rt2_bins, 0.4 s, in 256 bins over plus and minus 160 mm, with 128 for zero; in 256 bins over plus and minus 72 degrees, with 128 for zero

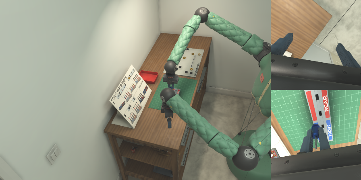R 776 -150 115, 0 -1 -100, -94 33 0, 15. L 821 260 230, 0 0 -100, 0 100 0, 110. Base. Camera 864 1234 1395, 10 -73 -67, -99 -2 -12

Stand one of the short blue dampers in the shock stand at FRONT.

0 129 151 127 128 128 128 254 128 127 128 128 128 128 0 128 128 128
